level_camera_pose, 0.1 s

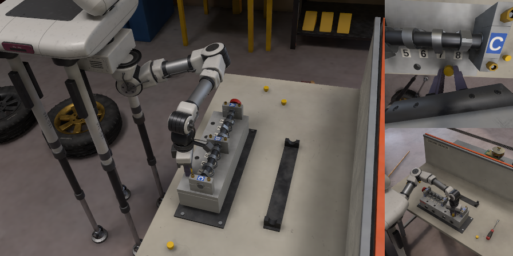R -127 1039 909, 0 100 1, -8 1 -100, 22. Base. Camera 1997, -7 68 73, 99 11 0
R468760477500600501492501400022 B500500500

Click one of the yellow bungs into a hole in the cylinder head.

R468761477500600501492501400012
